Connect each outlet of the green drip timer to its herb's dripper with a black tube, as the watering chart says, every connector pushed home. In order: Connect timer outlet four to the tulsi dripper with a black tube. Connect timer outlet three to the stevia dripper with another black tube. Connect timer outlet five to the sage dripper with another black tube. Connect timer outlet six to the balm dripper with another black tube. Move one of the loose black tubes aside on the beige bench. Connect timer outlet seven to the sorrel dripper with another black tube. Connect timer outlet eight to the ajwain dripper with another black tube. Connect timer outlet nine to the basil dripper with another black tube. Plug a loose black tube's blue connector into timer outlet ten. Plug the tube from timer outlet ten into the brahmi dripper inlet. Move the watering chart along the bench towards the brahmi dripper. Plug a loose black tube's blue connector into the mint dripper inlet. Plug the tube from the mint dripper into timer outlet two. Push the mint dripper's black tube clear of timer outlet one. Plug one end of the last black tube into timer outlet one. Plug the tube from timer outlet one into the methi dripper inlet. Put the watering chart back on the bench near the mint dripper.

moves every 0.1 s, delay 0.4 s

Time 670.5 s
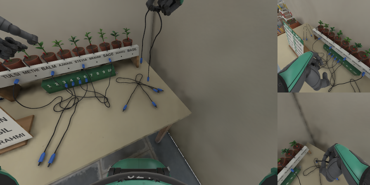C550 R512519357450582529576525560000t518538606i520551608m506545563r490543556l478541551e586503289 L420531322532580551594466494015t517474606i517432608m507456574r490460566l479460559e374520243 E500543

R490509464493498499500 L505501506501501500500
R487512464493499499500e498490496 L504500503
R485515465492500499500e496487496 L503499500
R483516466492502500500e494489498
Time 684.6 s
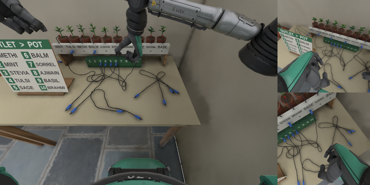C550 R481558350429569491561568540014t517527606i517567608m506544574r490540566l479539560e571519299 L426525335558581505559462429015t517474606i517432608m507456574r490460566l479460559e376518250 E500543

R509515477495518493500 L494501500500506501500
R507513482496518494500 L494501501500506501500
R505511485496518494500 L495500501500506501500
R504510487496519494500 L496500500500506501500
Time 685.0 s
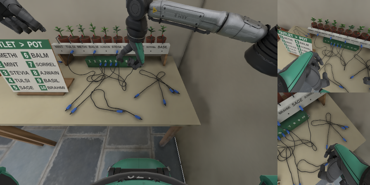C550 R484563342432574496570565529014t517527606i517567608m506544574r490540566l479539560e574519298 L424525335557582501556462427015t517474606i517432608m507456574r490460566l479460559e376519250 E500543

R504509489497519495500 L496500500500506502500
R504509490497518495500 L495501500500506502500
R504508491497518495500 L496501500500505501500
R503508493497519495500 L496501500500505501500
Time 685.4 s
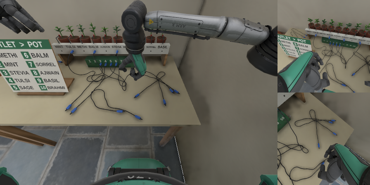C550 R488569334440579509580560506014t517527606i517567608m506544574r490540566l479539560e574518298 L422525335556583496550462422015t517474606i517432608m507456574r490460566l479460559e376519250 E500543

R502507494497519495500 L496500500500505501500
R501507494497519495500 L497500500500506501500
R502507495497519495500 L497501499501506501500
R502508495497519496500 L496501499501505502500
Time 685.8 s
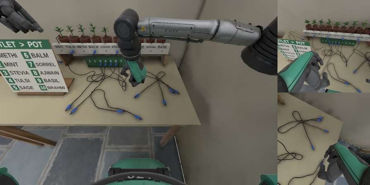C550 R490573330450584522582554481014t517527606i517567608m506544574r490540566l479539560e571518299 L420526335554584491544463418015t517474606i517432608m507456574r490460566l479460559e376519251 E500543

R501507495497518496500 L496501500500505502500
R500507495497518496500 L497500500500505501500
R501507497497519495500 L497501500500505501500
R501507497497519495500 L496501500501505501500
